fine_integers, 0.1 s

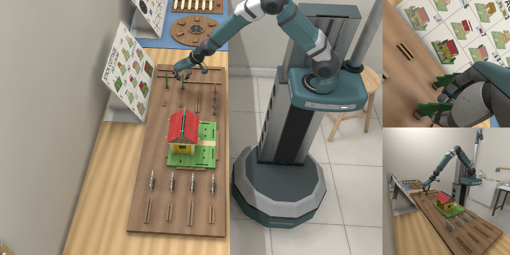R -80 -590 91, -19 0 -98, 0 -100 0, 15, tips 15 32 125, 21 62 126, 4 62 125. Base. Camera 1219 -474 1258, -65 -4 -76, -7 100 1
-8045,-58965,9097,-31266,-50,2949,1541,1476,3154,12475,2094,6204,12559,396,6185,12530,0,0,0

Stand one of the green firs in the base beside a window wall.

-8030,-58965,8152,-31273,-47,2959,1532,1460,3156,12476,2071,6193,12512,396,6182,12533,-4,0,-2
